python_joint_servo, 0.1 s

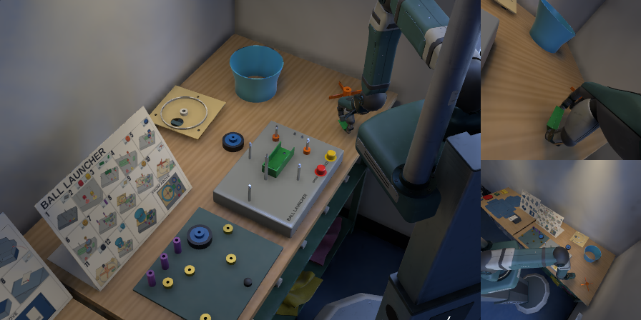R joints 6 82 102 -41 -4, 531 -40 873, 0 -4 -100, 100 -5 1, 27, tips 15 17 125, 15 73 125, 7 45 63. Torso joints 941. Base. Camera -683 785 2249, 63 -24 -74, -35 -94 0
arm.servo_j([0.111, 1.423, 1.775, -0.709, -0.072])
arm.gripper.move(0.027)
arm.move_thumb(0.015, 0.017, 0.125)
arm.move_index(0.015, 0.073, 0.125)
arm.move_middle(0.007, 0.045, 0.063)
torso.move(0.941)
base.move(0.000, 0.000, 0.000)

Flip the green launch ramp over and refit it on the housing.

arm.servo_j([0.131, 1.431, 1.777, -0.720, 0.178])
arm.gripper.move(0.012)
arm.move_thumb(0.015, 0.028, 0.122)
arm.move_index(0.016, 0.064, 0.123)
